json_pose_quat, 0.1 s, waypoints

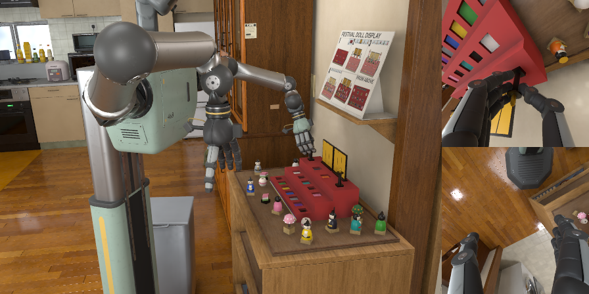R 336 -185 369, 0 0 -100, 0 100 0, 126, tips 0 -75 145, 23 74 147, 0 74 147, -23 74 147. L 433 659 173, 37 -18 -91, 24 97 -9, 8, tips 0 14 145, 23 -11 146, 0 -12 147, -23 -9 146. Base. Camera 675 -1021 727, -35 88 -30, 93 36 -4
{"right": {"position": [0.336, -0.185, 0.369], "rotation": [0.001, 0.000, -1.000, 0.001], "gripper": 0.126, "thumb": [0.000, -0.075, 0.145], "index": [0.023, 0.074, 0.147], "middle": [0.000, 0.074, 0.147], "ring": [-0.023, 0.074, 0.147]}, "left": {"position": [0.433, 0.659, 0.173], "rotation": [0.200, 0.110, 0.971, -0.068], "gripper": 0.008, "thumb": [0.000, 0.014, 0.145], "index": [0.023, -0.011, 0.146], "middle": [0.000, -0.012, 0.147], "ring": [-0.023, -0.009, 0.146]}, "base": [0.000, 0.000, 0.000]}

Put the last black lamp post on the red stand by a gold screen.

{"right": {"position": [0.336, -0.186, 0.369], "rotation": [0.001, 0.000, -1.000, 0.000]}, "left": {"position": [0.433, 0.660, 0.170], "rotation": [0.195, 0.107, 0.971, -0.084], "gripper": 0.000, "thumb": [0.000, 0.011, 0.144], "middle": [0.000, -0.008, 0.146], "ring": [-0.023, -0.008, 0.146]}}
